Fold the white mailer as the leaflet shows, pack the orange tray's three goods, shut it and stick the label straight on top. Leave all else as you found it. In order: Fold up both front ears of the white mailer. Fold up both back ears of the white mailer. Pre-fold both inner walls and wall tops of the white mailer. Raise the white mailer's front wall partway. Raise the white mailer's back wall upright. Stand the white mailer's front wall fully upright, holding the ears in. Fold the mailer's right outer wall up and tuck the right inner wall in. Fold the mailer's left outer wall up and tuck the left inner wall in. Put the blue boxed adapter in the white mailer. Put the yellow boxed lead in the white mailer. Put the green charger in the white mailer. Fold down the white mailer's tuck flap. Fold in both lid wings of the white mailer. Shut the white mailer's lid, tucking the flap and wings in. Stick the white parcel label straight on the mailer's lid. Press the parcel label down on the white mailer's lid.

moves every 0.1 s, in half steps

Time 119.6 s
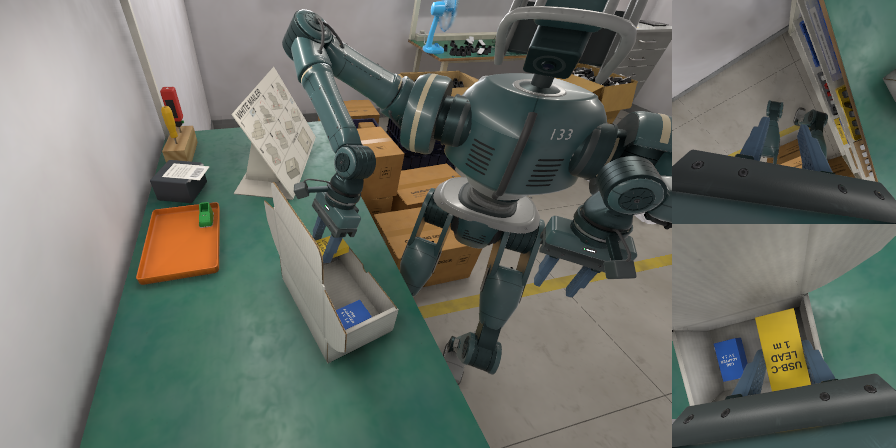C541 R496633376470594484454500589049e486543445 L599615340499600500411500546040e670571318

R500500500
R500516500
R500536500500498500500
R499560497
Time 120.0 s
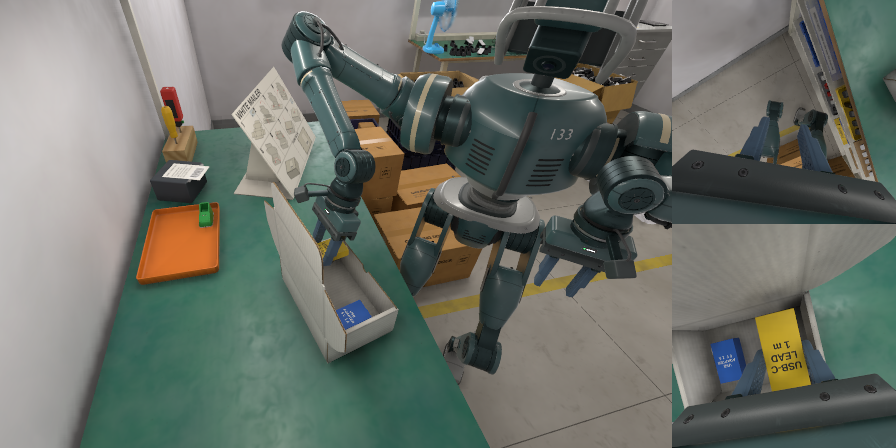C541 R496636375470594484453500588049e486545443 L599615340499600500411500546040e670571318

R499580497499498502500
R499580497
R500568500500498500500
R500546500
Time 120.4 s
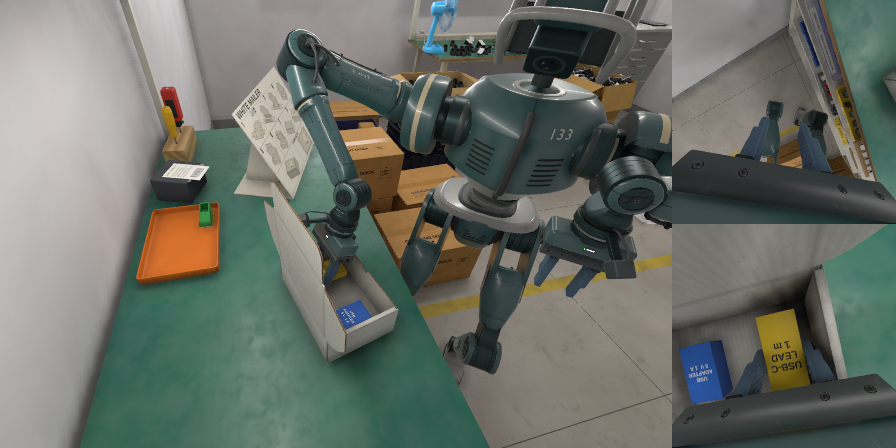C541 R496653375470594483452500588049e484551433 L599615340499600500411500546040e670571318

R500526500
R500512500
R500506500500500500510
R500506500501500498509
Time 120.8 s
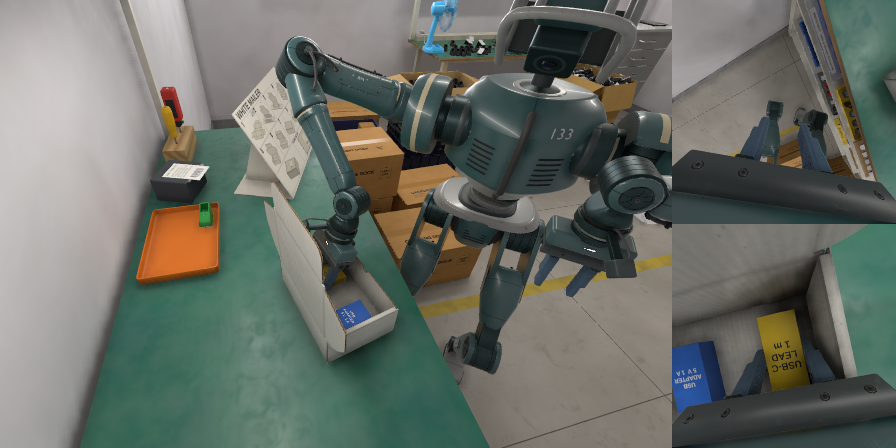C541 R496656375470594483452500588053e483553431 L599615340499600500411500546040e670571318

R500504500
hold
hold
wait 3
R498482499
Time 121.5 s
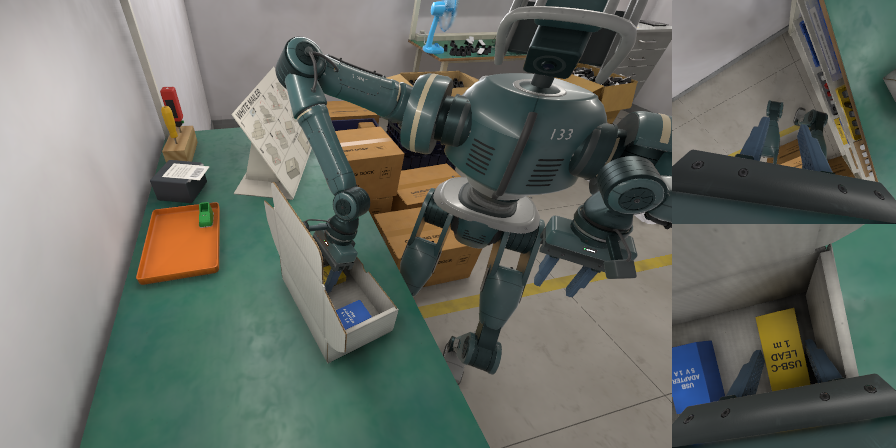C541 R496657375471594484452500588058e483553431 L599615340499600500411500546040e670571318

R500460500e502484528
R502432501e507474539
R503412502
R503400507
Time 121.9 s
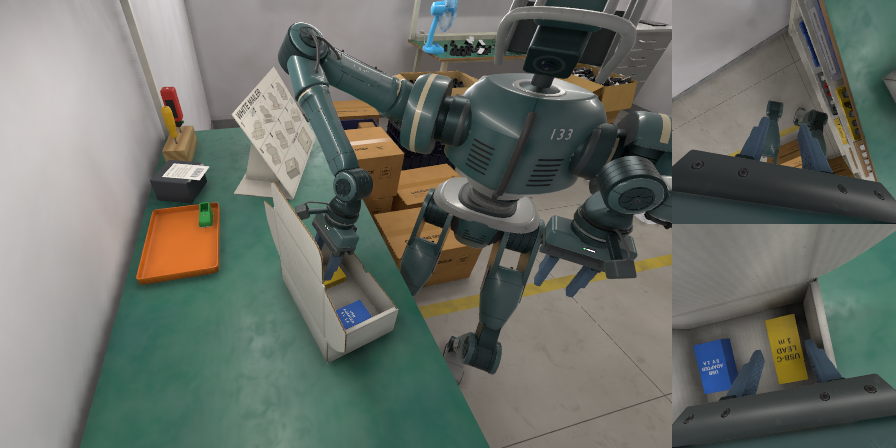C541 R496643375470594483452500588058e485547439 L599615340499600500411500546040e670571318

R499400516500506500494
R486414541499520497500
R472438568498534496500
R464466587499546494500
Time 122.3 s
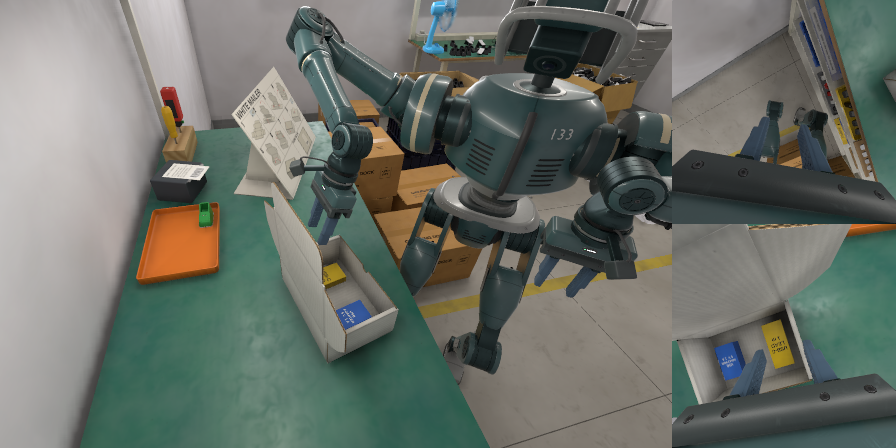C541 R492624384469594487465502594052e487544458 L599615340499600500411500546040e670571318

R461488595499552494500e495572601
R464500584499550494500e493592588
R471504570501546496500e503560566
R469504566501546496500e527492548
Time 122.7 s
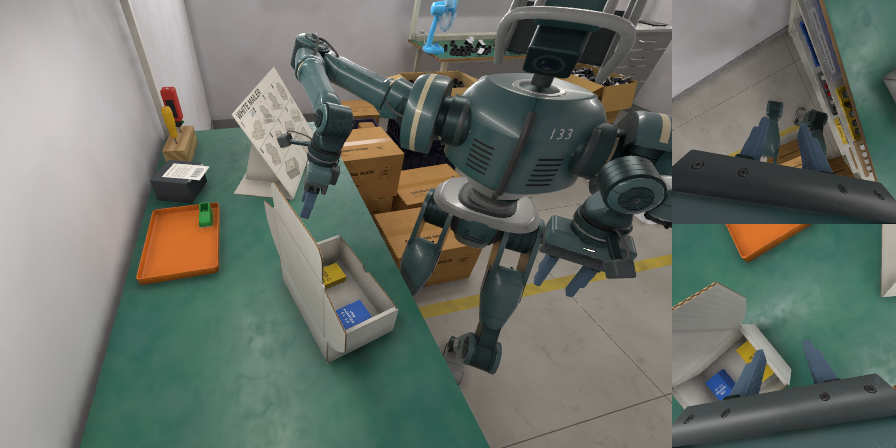C541 R485622402470595496501504600052e487560478 L599615340499600500411500546040e670571318

R457502572501552496500e544452545
R443502575501560496500
R431506564499564494500
R420508549497562493500
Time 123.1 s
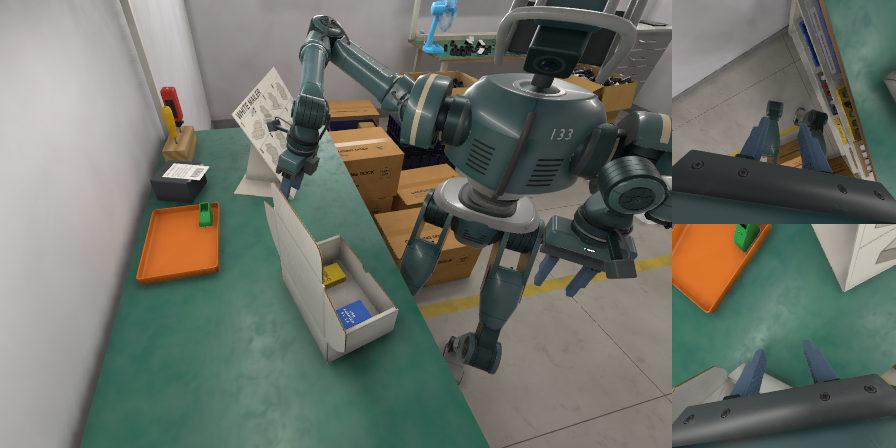C541 R473622418475597507544505590052e495551486 L599615340499600500411500546040e670571318

R410508535497562493500
R406508523499562494500
R400510514499560494500
R397512512499558494500
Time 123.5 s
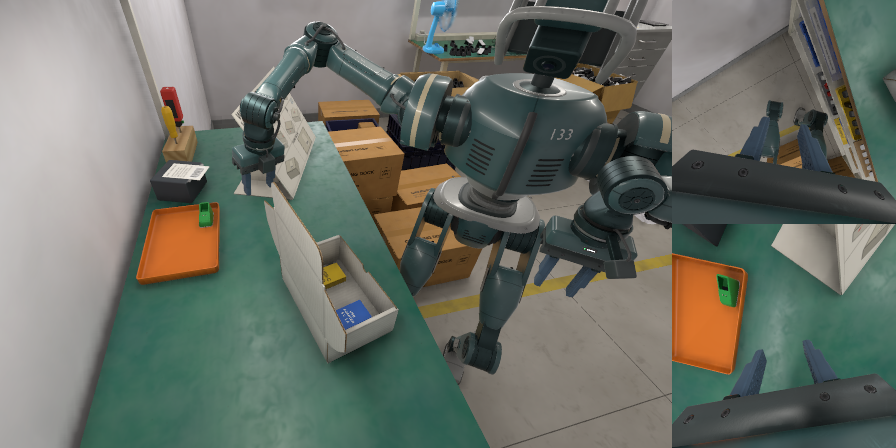C541 R452624423486598515581503559052e490556482 L599615340499600500411500546040e670571318

R410510511501548496500e466542464
R420508510499538497500e472534463
R425508509498532499500e476528464
R427512515498526499500e480502455
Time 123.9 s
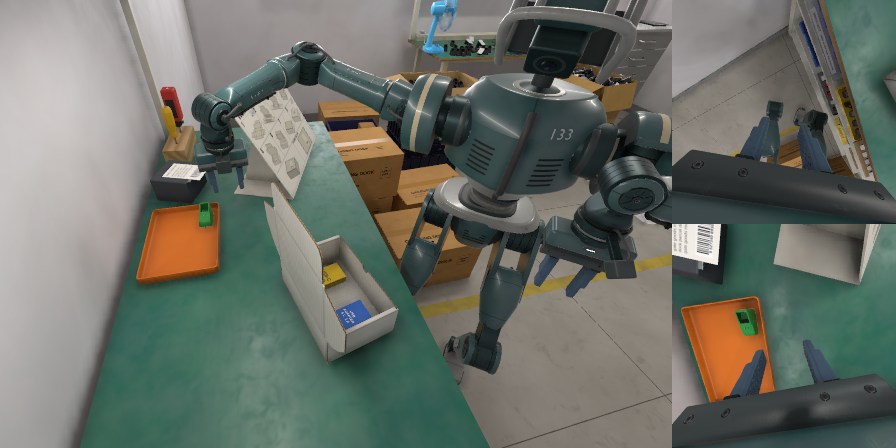C541 R433626426494598517595501530052e484565474 L599615340499600500411500546040e670571318

R427514515500522500500e485476441
R427518510500516500500e485474427
R430530513e484494428
R441538515501500503500
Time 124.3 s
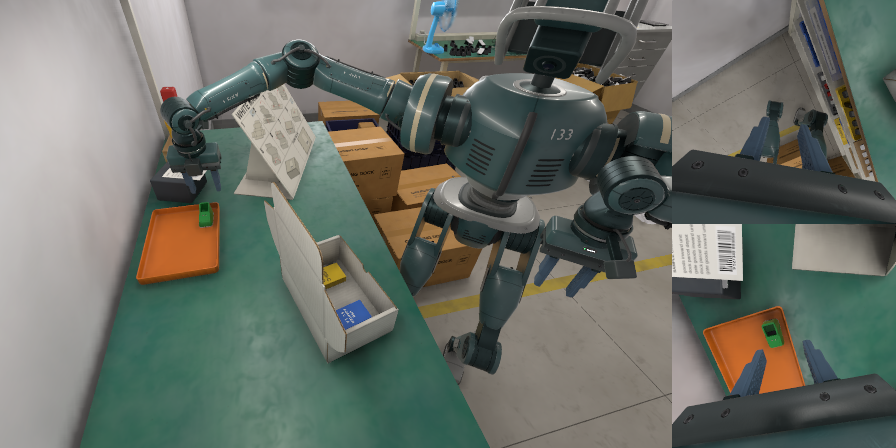C541 R418631428498598517598499519052e480561459 L599615340499600500411500546040e670571318

R459538513
R479530510
R492514504
hold
